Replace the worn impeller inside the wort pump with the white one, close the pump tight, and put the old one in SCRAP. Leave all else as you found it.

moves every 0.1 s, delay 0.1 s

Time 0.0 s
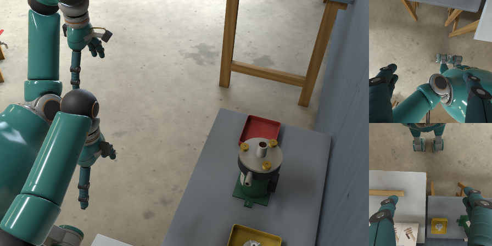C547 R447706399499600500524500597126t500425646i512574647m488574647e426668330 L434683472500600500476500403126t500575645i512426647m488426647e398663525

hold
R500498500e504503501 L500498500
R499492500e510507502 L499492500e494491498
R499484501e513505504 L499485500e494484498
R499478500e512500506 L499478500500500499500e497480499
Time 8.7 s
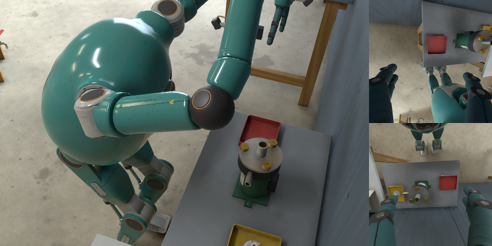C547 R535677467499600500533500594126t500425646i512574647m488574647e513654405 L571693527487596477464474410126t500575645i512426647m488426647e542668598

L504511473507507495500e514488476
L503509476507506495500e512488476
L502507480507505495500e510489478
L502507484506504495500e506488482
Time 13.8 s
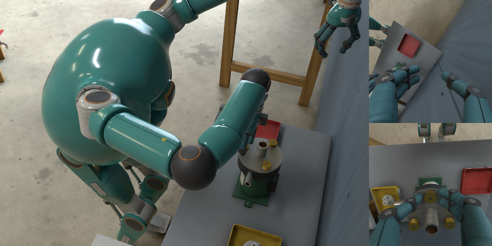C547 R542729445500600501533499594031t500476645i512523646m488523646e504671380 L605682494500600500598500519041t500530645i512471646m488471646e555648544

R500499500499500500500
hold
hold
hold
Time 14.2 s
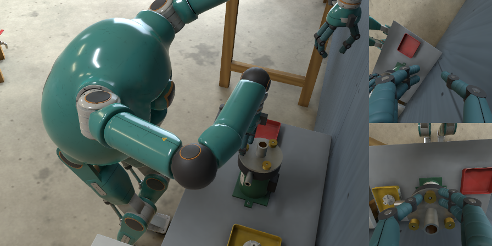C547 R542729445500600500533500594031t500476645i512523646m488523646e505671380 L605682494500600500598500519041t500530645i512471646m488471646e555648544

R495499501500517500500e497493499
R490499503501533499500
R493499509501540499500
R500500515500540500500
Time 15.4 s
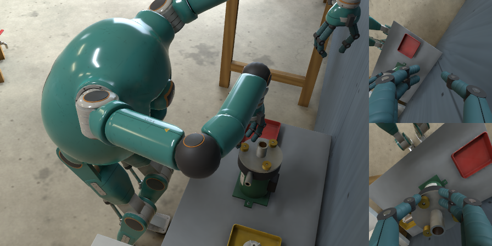C547 R542729449499600500571500571034t500472646i512523646m488523646e507668384 L605682495500600500598500519041t500530645i512471646m488471646e555648544

R504500498500440500500t500505499e502509499
R505500504500444500500t500507498e505506504
R507501502500464500500t500508498e504505503
R508499497500490499500t500510498e500503499
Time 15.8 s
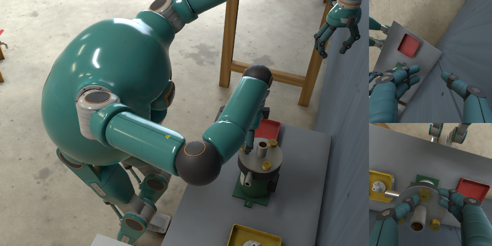C547 R544729448499600500498500600036t500471646i512523646m488523646e507671383 L605682494500600500598500519041t500530645i512471646m488471646e555647544

R499500490500521499500e493500492
R489500487500545499500t500506499e487493488
R483500497501555500500e491490494
R486499511501556500500t500499500
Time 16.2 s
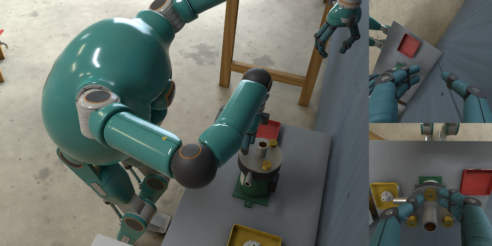C547 R542729444500600500537500593027t500480644i512523646m488523646e504671380 L605682494500600500598500519041t500530645i512471646m488471646e555647544

R500500519500558500500t500496501
R514500518500555500500
R516500507500537500500t500497501
R511500495500512500500e500497501
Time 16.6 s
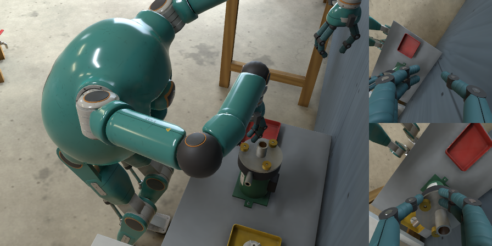C547 R543729451500600500593500538029t500477645i512523646m488523646e507668385 L605682494500600500598500519041t500530645i512471646m488471646e555647544

R501500492500480500500e496500495
R494500493500455499500e495504492
R496501492500443500500e495509491
R501501492500440500500e498510494
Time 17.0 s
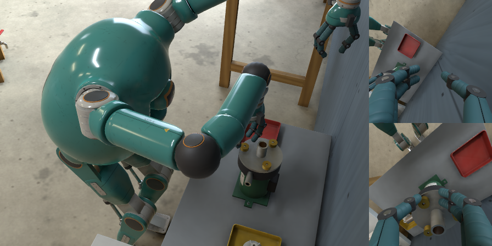C547 R542729449500600500573500569034t500473646i512523646m488523646e507668384 L605682495500600500598500519041t500530645i512471646m488471646e555647544

R504501498500439500500t500504499e501508498
R505501504500442500500t500506498
R508500503500461499500t500508498
R509500497500488499500t500509498
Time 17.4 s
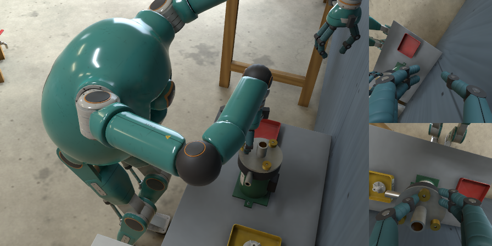C547 R544729448500600500498500600036t500470646i512523646m488523646e507671383 L605682494500600500598500519041t500530645i512471646m488471646e555647544

R500500490500518500500t500509498
R489500486500543500500
R483500496500555500500t500501500e490490492
R485499510501557499500t500498500e498487503
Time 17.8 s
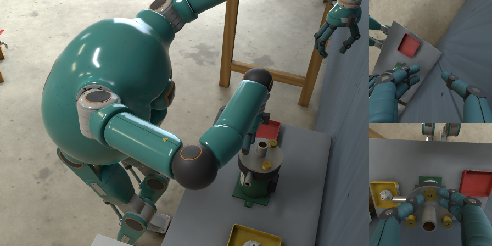C547 R542729444500600500535500594027t500480644i512523646m488523646e505672380 L605682494500600500598500519041t500530645i512471646m488471646e555647544

R498499518500558499500t500496501e507489511
R513499519500557500500e514492519
R517502509501539501500e511497513
R513500497
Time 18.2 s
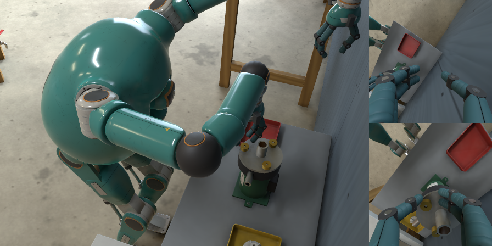C547 R543729451500600500592500538030t500476645i512523646m488523646e507667385 L605682494500600500598500519041t500530645i512471646m488471646e555647544

R502500491500484500500
R494499492499457499500
R495500492499444499500
R500501493500440500500e498508495
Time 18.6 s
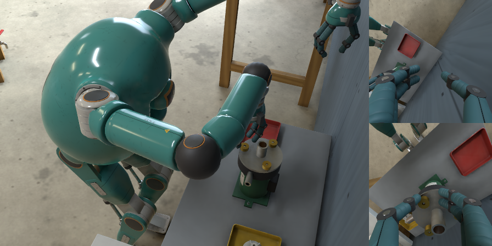C547 R543729449500600500574500567034t500472646i512523646m488523646e507668384 L605682494500600500598500519041t500530645i512471646m488471646e555647544

R504500498500439500500t500505499e501506499
R505500504500441500500t500507499e504505503
R507500503500459500500e504507502
R509499498500483499500t500510498e501503500
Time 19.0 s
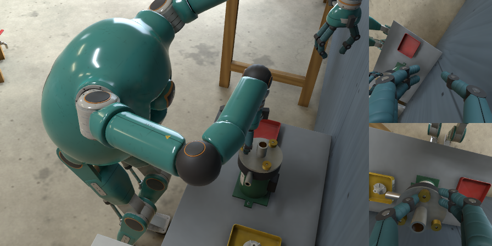C547 R543729448500600500500500600036t500470646i512523646m488523646e507671383 L605682494500600500598500519041t500530645i512471646m488471646e555647544

R501501491500515500500t500509498e494499493
R490500486500542500500t500506498e488494489
R484499495500555499500t500503499e489491491
R485500509500556499500t500501500e498490501
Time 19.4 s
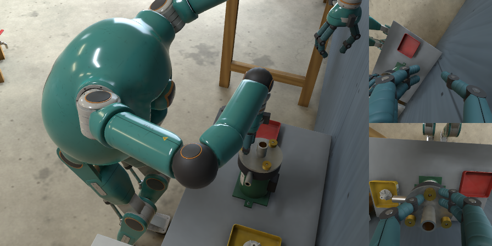C547 R542729444500600500533500594027t500480644i512523646m488523646e505671381 L605682494500600500598500519041t500530645i512471646m488471646e555647544

R497500517501557500500t500497501e507491511
R512500519501557500500t500496501e514493518
R517499510500541500500t500496501
R512500497500517500500
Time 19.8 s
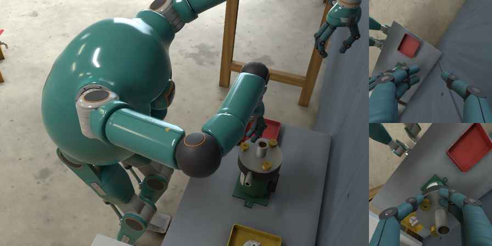C547 R543729451500600500592500540029t500477645i512523646m488523646e507667384 L605682494500600500598500519041t500530645i512471646m488471646e555647544

R503500492500487500500
R495500493500459500500
R495501492500444499500e495506492
R500501492500440500500
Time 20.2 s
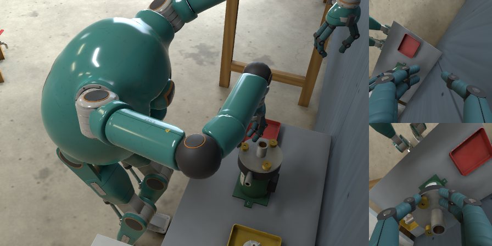C547 R543728449499600500575500566034t500472646i512523646m488523646e507669384 L605682495500600500598500519041t500530645i512471646m488471646e555647544

R504501497499440500500t500505499
R505501503500441500500
R507500503500458500500t500508498
R509500499500481500500t500509498
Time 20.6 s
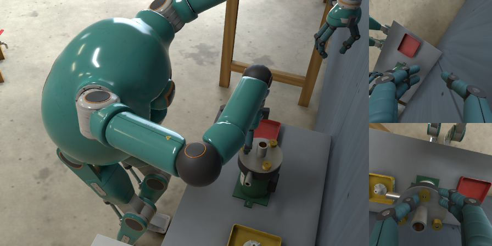C547 R544729448500600500502500600036t500470646i512523646m488523646e507672383 L605682494500600500598500519041t500530645i512471646m488471646e555647544

R502500492500512499500t500509498e494496494
R491500486501539499500e485491486
R488500487501536500500
R494499494500517500500
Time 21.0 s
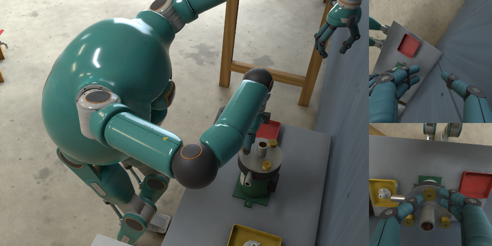C547 R543729444500600500528500596027t500479644i512523646m488523646e505671381 L605682494500600500598500519041t500530645i512471646m488471646e555647544

Rt500497501
Rt500496501
R500500500500500500500
R495499505500516500500
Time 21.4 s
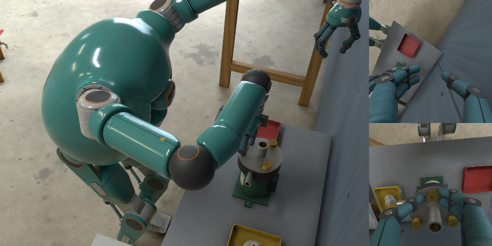C547 R542729443500600500535500594030t500477645i512524646m488523646e503671379 L605682494500600500598500519041t500530645i512471646m488471646e555647544

R490499513500539500500
R497500519500553500500t500499500
R511501520501557499500e513491518
R516500511501543499500e509492514
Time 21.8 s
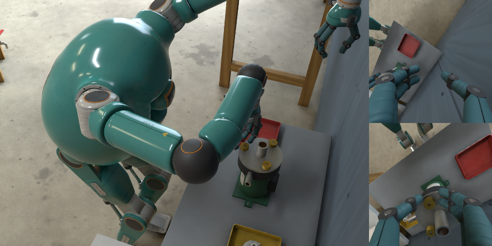C547 R541729449500600500582500557031t500476645i512524646m488523646e505669382 L605682494500600500598500519041t500530645i512471646m488471646e555647544

R512500498500520500500
R504500492500490500500
R495500492500461500500
R495500492499445500500
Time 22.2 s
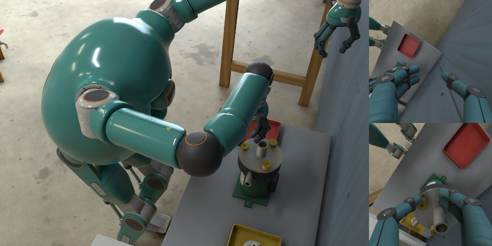C547 R544729450500600500588500547034t500473646i512524646m488523646e507668385 L605682495500600500598500519041t500530645i512471646m488471646e555647544

R500500493500441500500t500504500e497506494
R503500497500439500500e500506498
R504500503500439500500t500507499
R506500504500455500500t500508498
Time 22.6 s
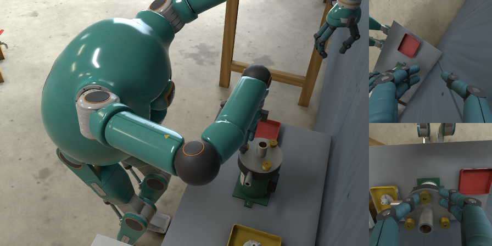C547 R543728447500600500522500598037t500470647i512524646m488523646e506671382 L605682494500600500598500519041t500530645i512471646m488471646e555647544

R509500499500479500500t500510498
R503500492500509500500t500510498
R492500486500537499500t500507498e487492488
R485500492500552499500e487489489
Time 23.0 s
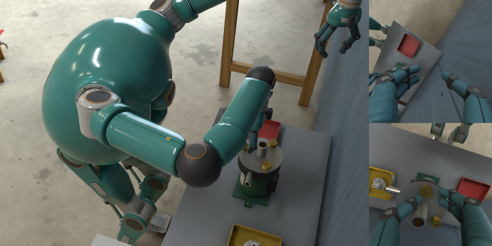C547 R545729446500600500509500600028t500478645i512524646m488523646e507673382 L605682494500600500598500519041t500530645i512471646m488471646e555647544

R484499507501556499500e496491499
R494499517501557500500t500497501e506490510
R509501520501559500500t500495501e513491518
R517501512500546500500
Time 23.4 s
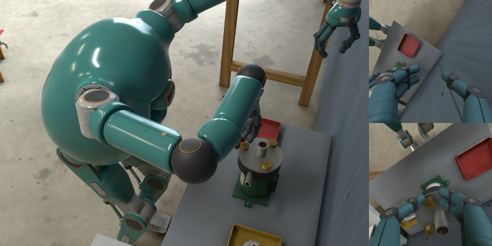C547 R540729449500600500581500559027t500479645i512524646m488523646e505668382 L605682494500600500598500519041t500530645i512471646m488471646e555647544

R514499499500522500500
R504500492500492500500
R495500493500464500500
R495500492499447500500t500501500e495506491
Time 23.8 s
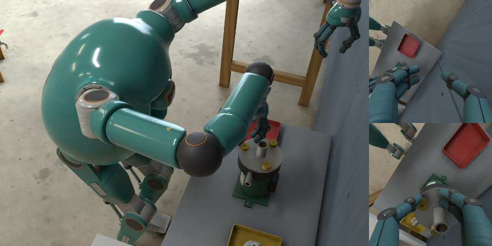C547 R544728450500600500589500546033t500474645i512524646m488523646e507668385 L605682495500600500598500519041t500530645i512471646m488471646e555647544

R499500492500441500500e497505495
R503500496500440500500t500504500
R504500503500439500500t500506499
R506500504500453500500t500508499
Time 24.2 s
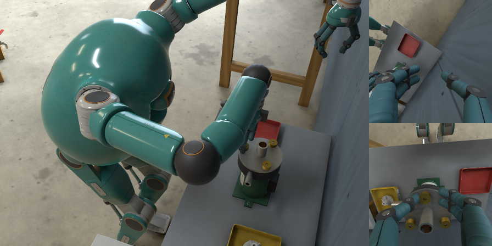C547 R543728447499600500524500597037t500470647i512524646m488523646e506670383 L605682494500600500598500519041t500530645i512471646m488471646e555647544

R510500499500476499500t500509498
R504500493500505499500t500510498
R493500487500534500500t500507498e488492489
R485500491501552500500
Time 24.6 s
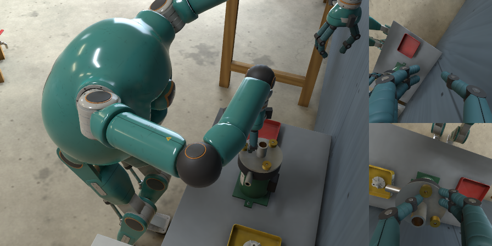C547 R545728446500600500507500600029t500478645i512524646m488523646e507673382 L605682494500600500598500519041t500530645i512471646m488471646e555647544

R484499505501556499500
R492500516500557500500t500497501
R508500520500558500500t500496501e512491516
R517500513500548500500t500496501e511492515
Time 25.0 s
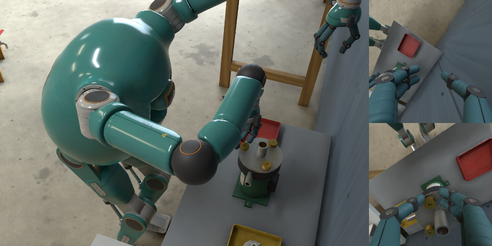C547 R540728448500600500579500561028t500479645i512524646m488523646e505669381 L605682494500600500598500519041t500530645i512471646m488471646e555647544

R514500500500525500500e504497506
R506500493500496500500e498502497
R496500493500467500500t500499500e495504493
R494500492500448500500e495508491
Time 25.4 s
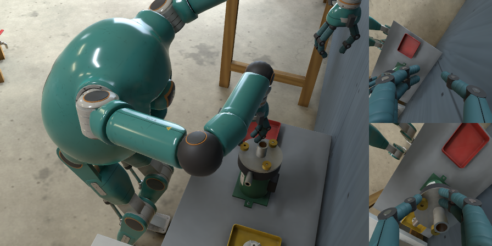C547 R544728450499600500590500544033t500474646i512524646m488523646e508667385 L605682494500600500598500519041t500530645i512471646m488471646e555647544

R499500492500440500500e497509493
R503501495500439500500t500504499e499507496
R504500502500439499500t500506499
R506500504500451499500t500508499
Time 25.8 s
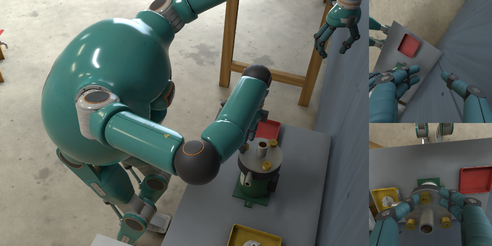C547 R543728447499600500526500597036t500470646i512524646m488523646e506670383 L605682494500600500598500519041t500530645i512471646m488471646e555647544

R509500500500473500500t500509498
R505500494500502500500t500510498
R494500487500532500500
R485500490500551500500t500504499e488491490
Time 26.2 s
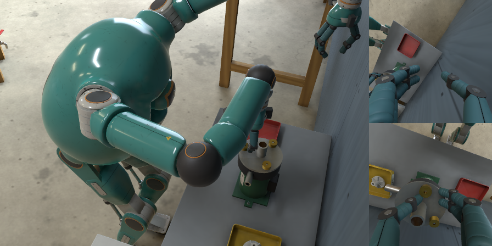C547 R545728446500600500505500600029t500477645i512524646m488523646e507672383 L605682494500600500598500519041t500530645i512471646m488471646e555647544

R483500503500556499500e494487498
R491499515500556499500t500498500e503489507
R506500519501558500500t500496501e511493515
R517499514501549500500t500496501e512494516
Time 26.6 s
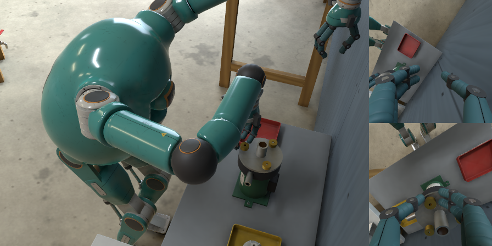C547 R540728448500600500578500563028t500479644i512524646m488523646e505668381 L605682494500600500598500519041t500530645i512471646m488471646e555647544

R515501502500527500500
R507500494500499500500
R497500493500469500500
R494500492500449500500
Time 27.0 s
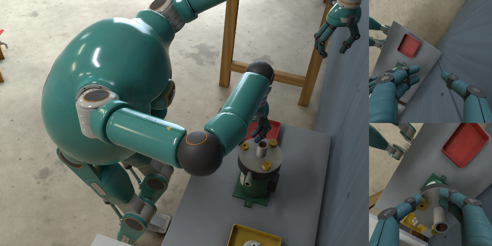C547 R544728450499600500591500542033t500474646i512524646m488523646e508667385 L605682495500600500598500519041t500530645i512471646m488471646e555647544

R498500491500441499500e496507493
R503500494500440499500t500504499e499506497
R504500501500439500500t500506499e503507501
R505500504499448500500t500507499e505508503
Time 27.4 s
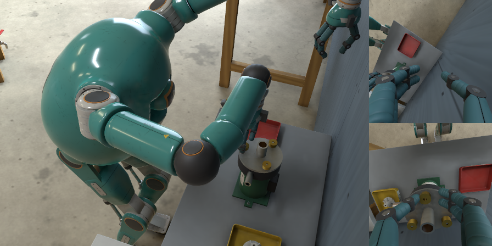C547 R543728447500600500528500596036t500471646i512524646m488523646e506670382 L605682494500600500598500518041t500530645i512471646m488471646e555647544

R509499501500471499500t500508498e503505502
R508501495500498500500t500509498e499502498
R503502489500523500500t500508498e495498495
R497501487500540500500e491496491
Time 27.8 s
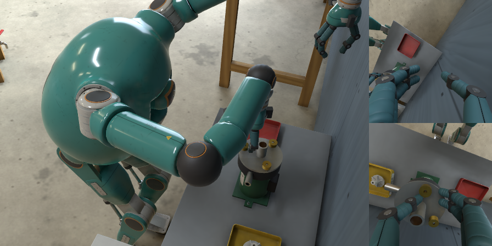C547 R546729446500600500502500600029t500477645i512524646m488523646e507673383 L605682494500600500598500519041t500530645i512471646m488471646e555647544

R492500491501545499500t500498500e490494491
R490500497501546499500t500496501e492493494
R492500502500548500500e497494499
R495500505500540500500e500494502
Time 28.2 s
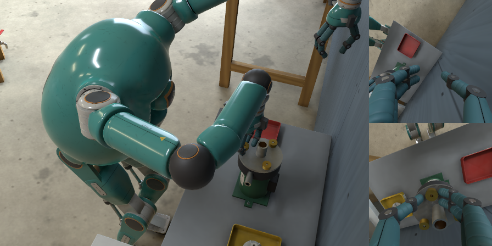C547 R542729443501600500564500577030t500477645i512524646m488523646e503670380 L605682494500600500598500519041t500530645i512471646m488471646e555647544

R497501504500522500500
R499500501500507500500
hold
hold
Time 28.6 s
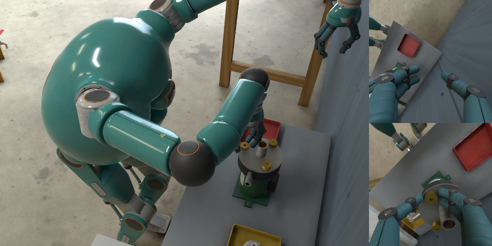C547 R541729444500600500583500555030t500476645i512524646m488523646e503669380 L605682494500600500598500519041t500530645i512471646m488471646e555647544

Rt500506500i500494500m500494500
R499500500t500511500i500488500m500488500
Rt500506500i500494500m500495500
Rt500507497i500494498m500494498
Rt500513494i500491496m500489495
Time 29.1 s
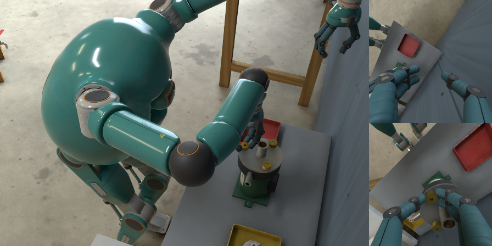C547 R541729444500600500583500555017t500483646i512516647m488518647e503668380 L605682494500600500598500519041t500530645i512471646m488471646e555647544

Rt500514494i500490496m500488495
Rt500514494i500490496m500487495
hold
R500499500500492500500
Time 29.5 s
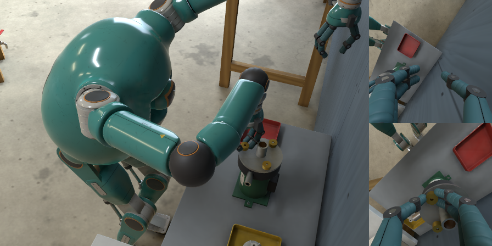C547 R541729444500600500583500555014t500485644i512515646m488517646e503669380 L605682494500600500598500519041t500530645i512471646m488471646e555647544

R500499499500472500500
R500499499500456501500
R501499500500450501500e502506500
R501499500499449500500
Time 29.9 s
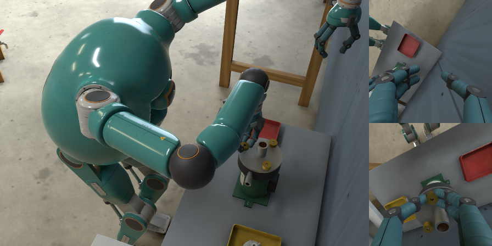C547 R541729444500600500558500582014t500485644i512515646m488517646e504671380 L605682494500600500598500519041t500530645i512471646m488471646e555647544

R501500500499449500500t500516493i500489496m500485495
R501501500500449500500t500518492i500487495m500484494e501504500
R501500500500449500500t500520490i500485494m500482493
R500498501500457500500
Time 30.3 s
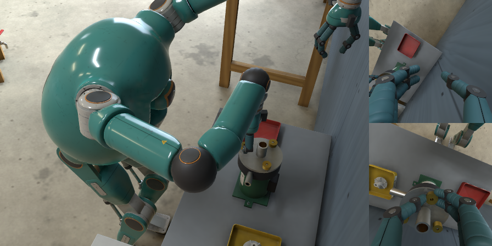C547 R542729444500600500485500599014t500485644i512514645m488516646e504673380 L605682494500600500598500519041t500530645i512471646m488471646e555647544

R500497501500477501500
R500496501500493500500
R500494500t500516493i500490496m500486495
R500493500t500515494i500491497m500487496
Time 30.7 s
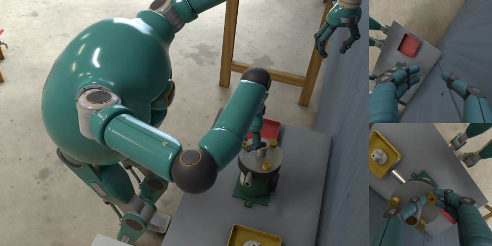C547 R542728444500600500447500585013t500485644i512514645m488516646e505674380 L605682494500600500598500519041t500530645i512471646m488471646e555647544

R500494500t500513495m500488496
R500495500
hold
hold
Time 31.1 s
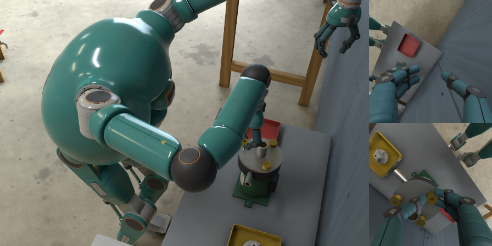C547 R542725444500600500447500585013t500485644i512514646m488516646e504673380 L605682494500600500598500519041t500530645i512471646m488471646e555647544

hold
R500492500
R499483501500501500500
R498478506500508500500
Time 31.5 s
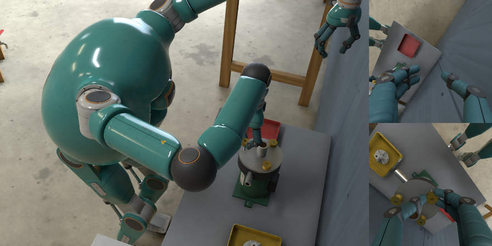C547 R542724444500600500448500585013t500485645i512514646m488516646e504672380 L605682494500600500598500519041t500530645i512471646m488471646e555647544

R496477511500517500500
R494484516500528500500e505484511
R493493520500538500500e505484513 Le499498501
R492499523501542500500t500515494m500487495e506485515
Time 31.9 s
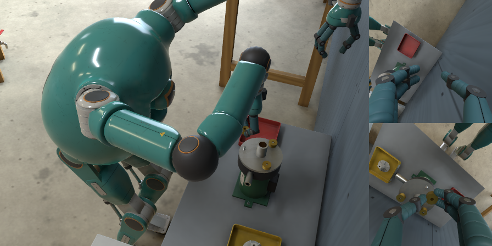C547 R540715448500600500470500595013t500485645i512514646m488516646e505666383 L605682494500600500598500519041t500530645i512471646m488471646e555647544

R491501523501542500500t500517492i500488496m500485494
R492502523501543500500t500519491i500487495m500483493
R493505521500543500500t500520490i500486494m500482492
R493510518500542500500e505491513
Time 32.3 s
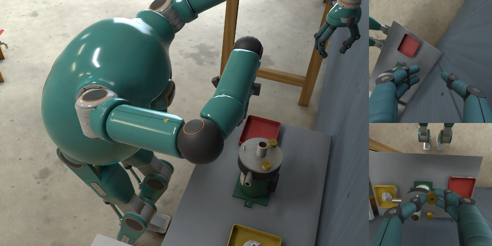C547 R537715458500600500532500595013t500485644i512514646m488516646e508661389 L605682494500600500598500519041t500530645i512471646m488471646e555647544

R494516516501539500500
R495530513501524500500
R496543511
R498551506t500517492i500488495m500484494
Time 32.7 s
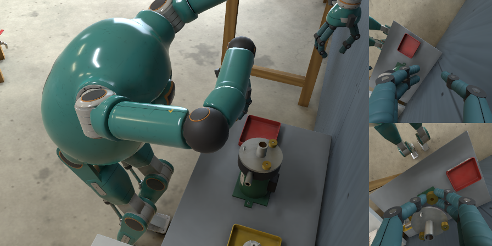C547 R534723465500600500575500566013t500485644i512514646m488516646e511660394 L605682494500600500598500519041t500530645i512471646m488471646e555647544

R499551502500500499500t500518491i500487495m500483493e510524504
R500552500t500519490i500486494e509526503
R500551500e508527502
R500549500
